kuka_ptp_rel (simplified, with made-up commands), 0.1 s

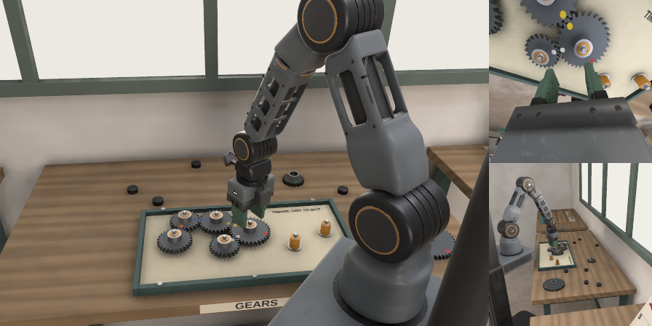R joints 15 24 131 1 22 -4, 397 -87 97, 6 -1 -100, -21 -98 -1, 45. Torso joints 579. Base. Camera -56 577 710, 50 -70 -51, -81 -59 2

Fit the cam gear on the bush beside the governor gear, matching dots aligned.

PTP_REL {A1 4.84, A2 -0.89, A3 1.49, A4 0.71, A5 -0.57, A6 -5.49}
GRIP(49.4)
